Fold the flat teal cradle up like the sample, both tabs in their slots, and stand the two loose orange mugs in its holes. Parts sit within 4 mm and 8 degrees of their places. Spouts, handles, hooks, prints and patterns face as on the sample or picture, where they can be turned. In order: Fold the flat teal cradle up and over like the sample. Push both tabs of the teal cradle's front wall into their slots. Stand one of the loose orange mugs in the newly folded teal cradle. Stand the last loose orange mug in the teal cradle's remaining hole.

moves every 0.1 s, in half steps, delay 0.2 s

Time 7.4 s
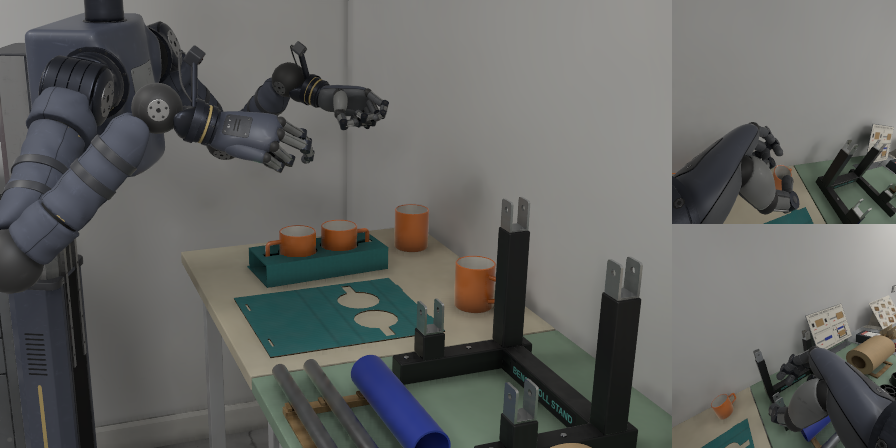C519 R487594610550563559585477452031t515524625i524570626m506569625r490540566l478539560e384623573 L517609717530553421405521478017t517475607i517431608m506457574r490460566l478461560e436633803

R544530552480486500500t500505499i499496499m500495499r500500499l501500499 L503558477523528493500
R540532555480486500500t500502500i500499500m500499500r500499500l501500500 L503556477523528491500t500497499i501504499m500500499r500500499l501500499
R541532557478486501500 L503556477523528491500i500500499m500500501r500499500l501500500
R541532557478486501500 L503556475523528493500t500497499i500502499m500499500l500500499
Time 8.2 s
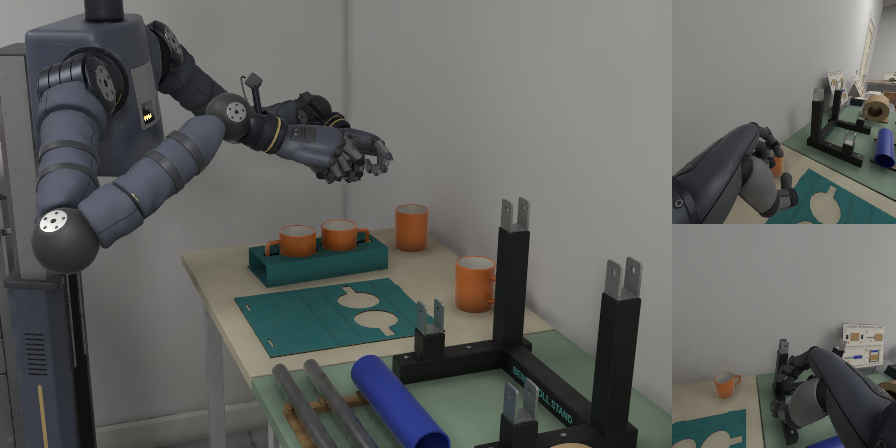C519 R506609633538581545593468480026t515526625i524567626m506567625r490540566l479539560e410616570 L518636707507577436409531527014t517473606i518433607m506457574r490460566l479461559e443625806

R551528548482486502500 L501558475525528493500l500499500
R551528548482486502500 L502558473523528493500
R551528548482488500500 L502556473523528493500
R551528548482488500500 L500556473523528491500
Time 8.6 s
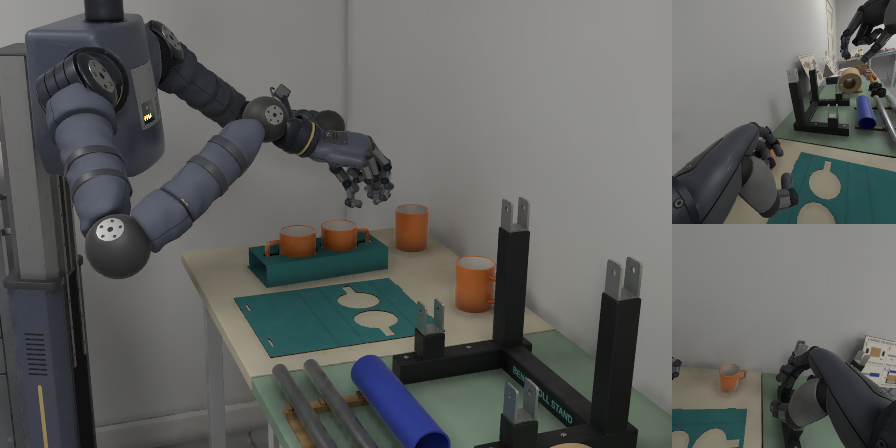C519 R517616643532587537594467495026t515526625i524567626m506567625r490540566l479539560e426620578 L518649702499587451419528551014t517473607i518432607m506457575r490460566l479461559e450623802

R551528548482486500500 L498558474523528491500
R553528548482486500500 L500558473525528493500
R553530546482488500500 L500558473525528493500
R551530546482488500500 L500558473523528493500
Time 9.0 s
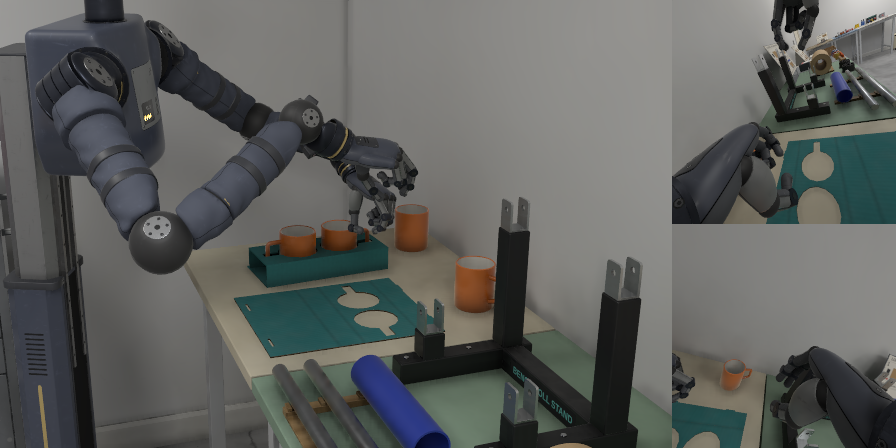C519 R528622654528592527594468510026t515526625i524567626m506567625r490540566l479539560e439622588 L518662697496594467434522572014t517473607i518432607m506457575r490460566l479461559e457623795

R551528548482488500500 L500558473523528493500
R551528548482488500500 L500556473523526491500
R546526543482488500500 L498556474523526491500
R541522538484490499500 L499554476521526491500
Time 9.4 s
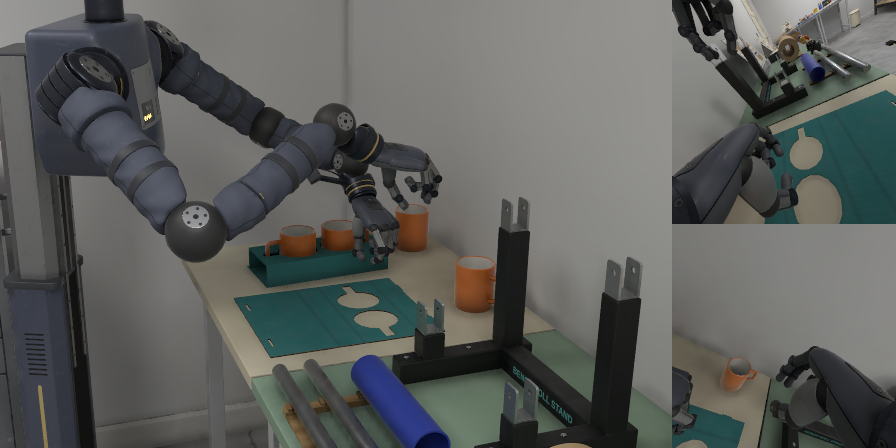C519 R540629663525595516593471523026t515526625i524567626m506567625r490540566l479539560e450620599 L518675691496599485451511587014t517473607i518432607m506457575r490460566l479461559e463624785

R531516528490492500500 L498544480517520494500
R520512518494494499500 L499530486513514495500
R510506510 L500514492507508496500
L498506498
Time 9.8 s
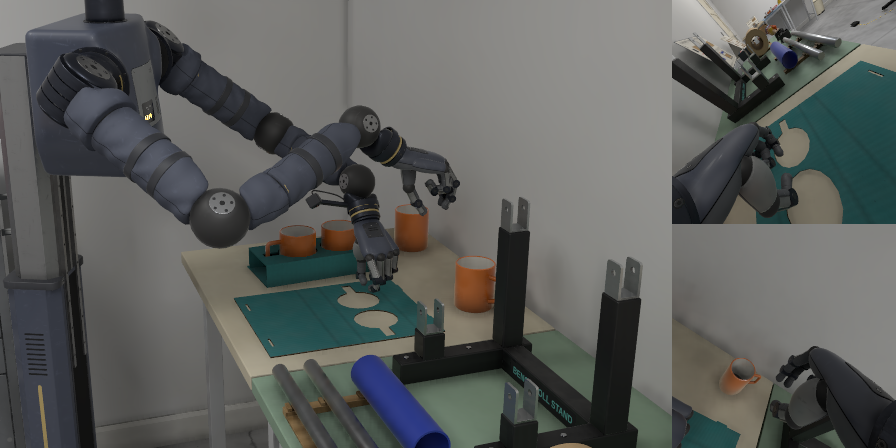C519 R547633670524597509591474531026t515526625i524567626m506567625r490540566l479539560e456618606 L518684687500600499466501594014t517473607i518432607m506457575r490460566l479461559e467625776

R498498500500500500500 L498500500
hold
hold
L500506500
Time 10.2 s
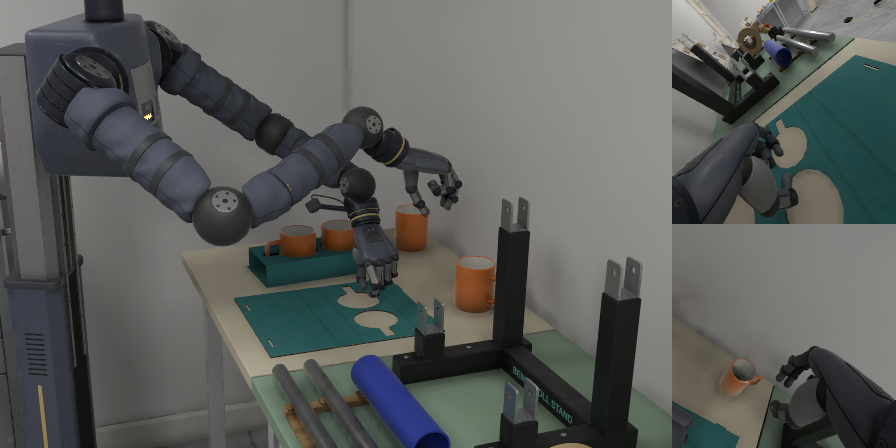C519 R547633670524597509591474532026t515526625i524567626m506567625r490540566l479539560e457618606 L518685687501600500467500594014t517473607i518432607m506457575r490460566l479461559e467625775

L500518498e501500496
R498500498498500502500 L498530498
L500538498
R498498500499500504500 L498536498
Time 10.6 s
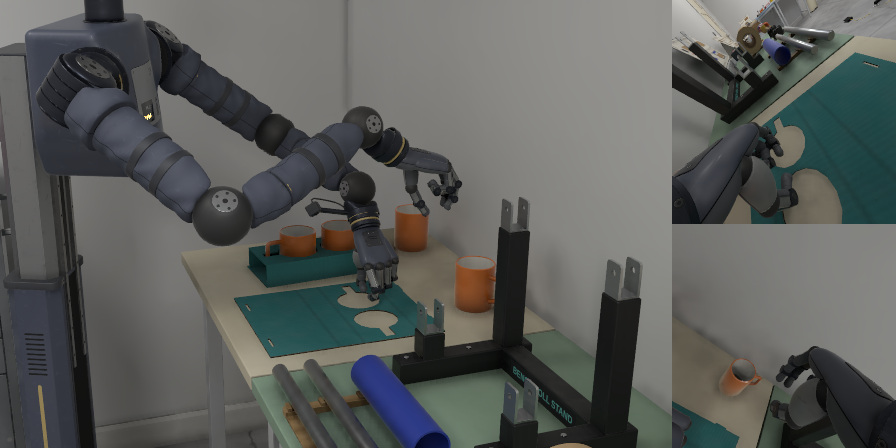C519 R547633670524597508591475532026t515526625i524567626m506567625r490540566l479539560e457618606 L518689687500600500467500594014t517473607i518432607m506457575r490460566l479461559e467625774

R496498499497500507500 L500526500
R494496499497500507500 L500516502
R494496499497500507500 L500510500t500499499
R493496497498500509500 Lt500495500i500504501
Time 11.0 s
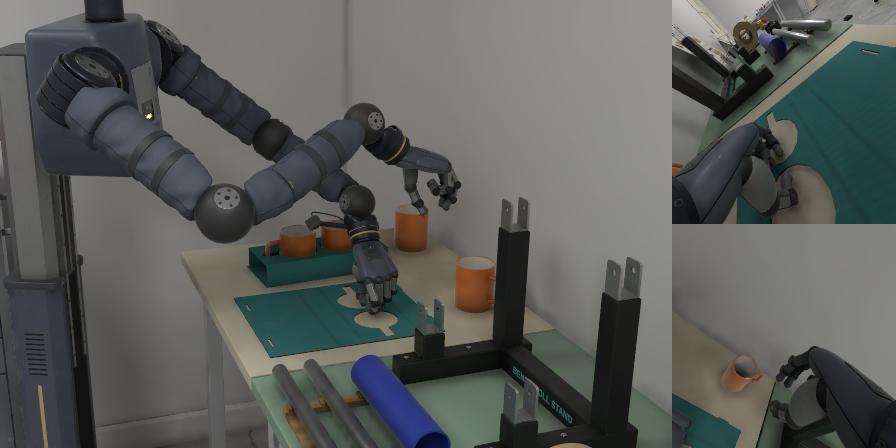C519 R546633670520598507592479532026t515526625i524567626m506567625r490540566l479539560e458616607 L518695687500600500467500594014t517473607i518432607m506457575r490460566l479461559e466627772

R493498497498500509500 Li500504501
R493498497496500511500 Li500504501
R493496497496500511500 L498506502i500504500
R493494497496500511500 Li500504500
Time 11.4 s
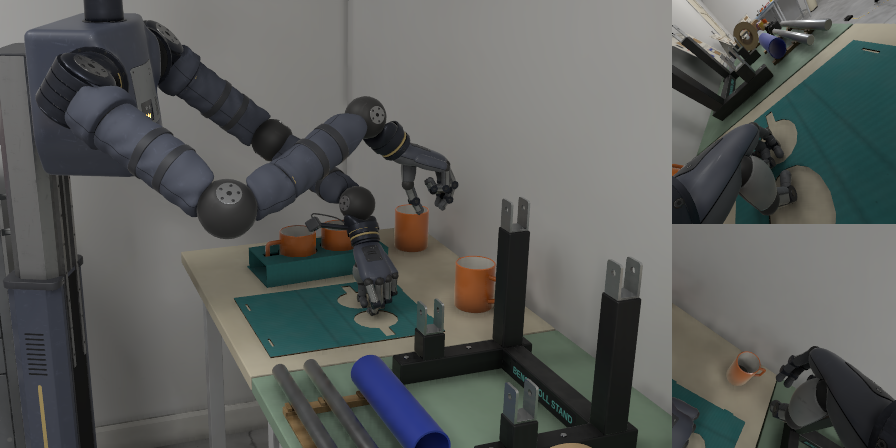C519 R544632669513599505594486533026t515526625i524567626m506567625r490540566l479539560e459615607 L518695686501600499467501594008t517469606i518436607m506457575r490460566l479461559e466627772

R491496496496500511500 Lt501498500i501504500
R491496496496500511500 Lt500498500i500504501
R493498497496500511500 Lt500497500i500504501
R493498497496500511500 Lt500497501i500504501
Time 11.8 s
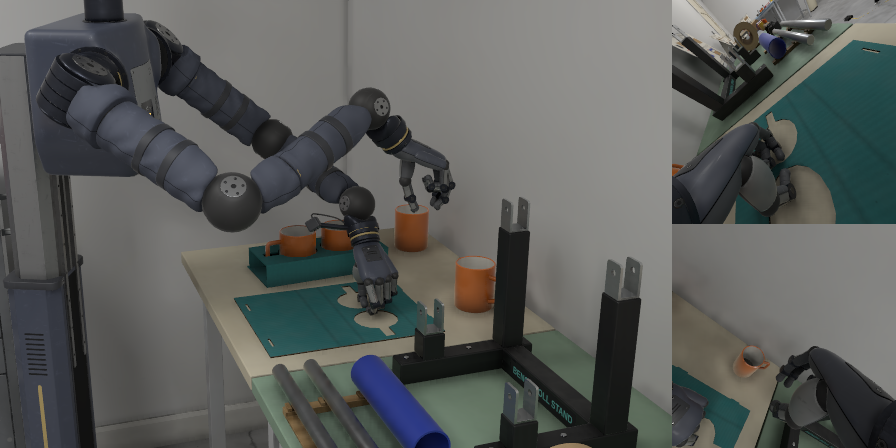C519 R542631668505600502594495533026t515526625i524567626m506567625r490540566l479539560e461612608 L518695687501600499467501594003t517467606i518440607m506457574r490460566l479461559e466627772

R493496497494500511500 Lt500497500i500504500
R493496497494500511500 Lt501499499i501502499m500500499r500500499
R491496498496500511500 L499504504t501493495i501508495m500500497r500500497l500500498
R491498498496500511500 L498496502503500497500t502487492i503513492m500500497
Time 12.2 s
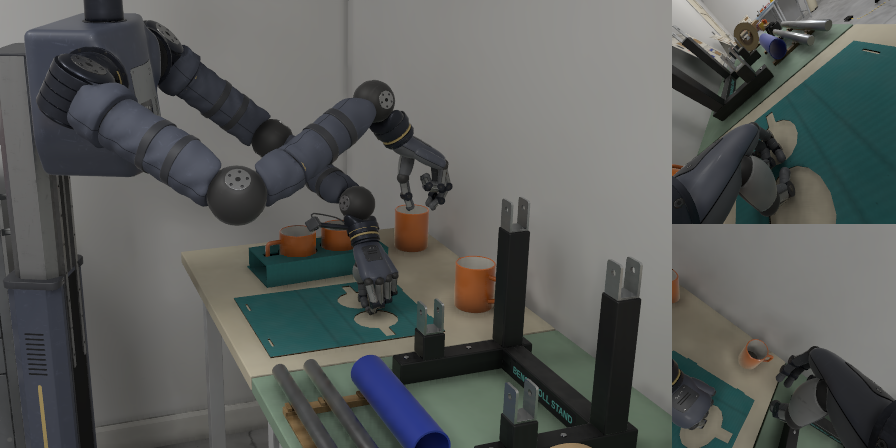C519 R540631667497600498594504533026t515526625i524567626m506567625r490540566l479539560e463610609 L518694686501600499467501594001t517466607i518442608m506457574r490460566l479461559e466627772

R493496497496500511500 L497484503505500493500t502485492i503513492m500500497r500500497l501500497
R491496498496500511500 L496464499505500487500t502486493i503512493m500500497r500500497
R489496496496500511500 L493450497508500478500t501491496i502508496m500500497r500500497l501499498
R491496496496500511500 L487438497510500471500t501492496m500500497r500500497l500500498
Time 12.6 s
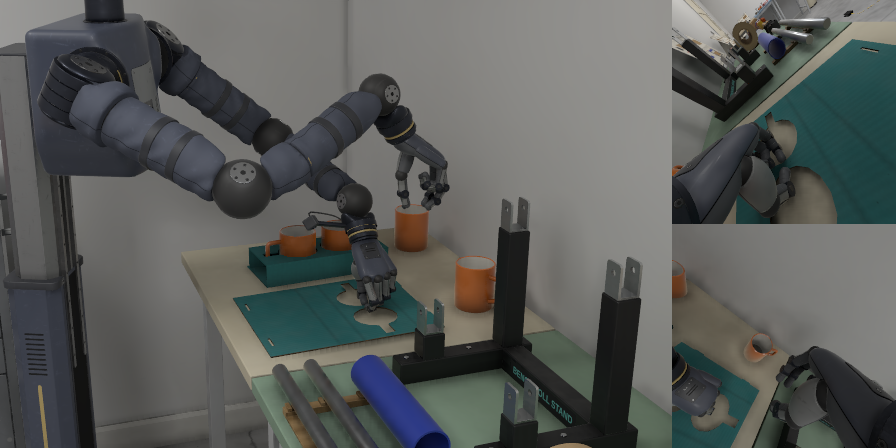C519 R538630667488599496594512533026t515526625i524567626m506567625r490540566l479539560e465607611 L517691687506600502467500594001t517466606i518443608m506457570r490460562l479460556e466626774

R493496497496500511500 L482430494512500469500t501493496i502507496m500500497r500500497l500500498
R492498500496500509500 L480428492511500467500t500491495i501508495m500500497l500500498
R493498497498500509500 L476430491511500467500t501489494i501510495m500500497r500499497l500499498
R495498497497500507500 L469434490513500466500t501488493i501511494l500499498
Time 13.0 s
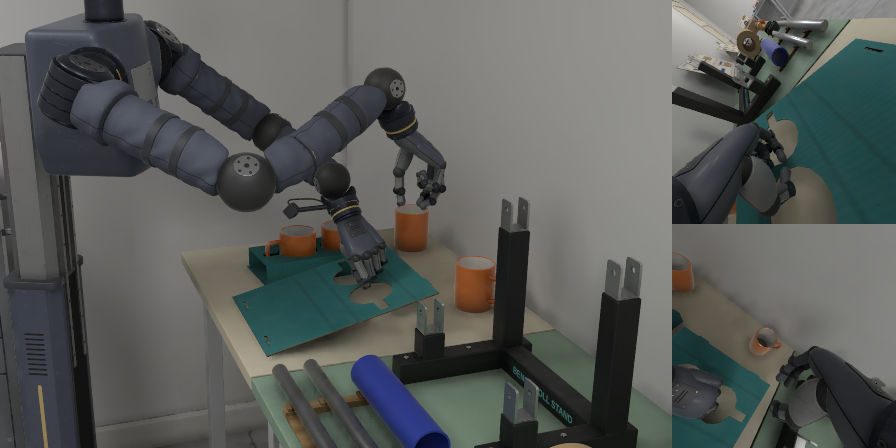C519 R536629666480598493592521532026t515526625i524567626m506567625r490540566l479539560e466605612 L515676686529595510467500594001t518466607i519443608m506457566r491460559l479460554e465625778

R495498497497500507500 L465434487513500466500t501486492i502512493m500499498
R496498499 L462438486511500467500t502485491i503514491r499499499l500499499
R496498499499500504500 L463444488512500469500t502484491m500499499l500499499
L469456488511500473500m500499499r499498499
